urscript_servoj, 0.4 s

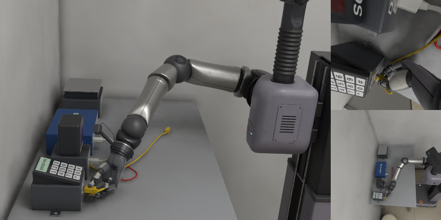R joints 103 3 61 77 88 20 28, 578 225 43, 54 84 -8, -4 -7 -100, 6, tips 12 32 104, 20 51 106, 5 51 105, -8 36 47. Torso joints 697. Base. Camera 495 1254 649, -8 -93 -35, -100 6 6
servoj([1.7997, 0.0461, 1.0685, 1.3488, 1.5305, 0.3511, 0.4887])
rq_move(236)
set_thumb([0.012, 0.032, 0.104])
set_index([0.020, 0.051, 0.106])
set_middle([0.005, 0.051, 0.105])
set_ring([-0.008, 0.036, 0.047])
set_torso([0.697])
set_base([0.000, 0.000, 0.0000])

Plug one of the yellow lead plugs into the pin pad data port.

servoj([1.7881, 0.0648, 1.0219, 1.3722, 1.2557, 0.2339, 0.6377])
rq_move(255)
set_thumb([0.020, 0.074, 0.073])
set_index([0.015, 0.024, 0.092])
set_middle([0.003, 0.026, 0.091])
set_ring([-0.008, 0.035, 0.047])
set_base([0.000, 0.000, -0.0001])
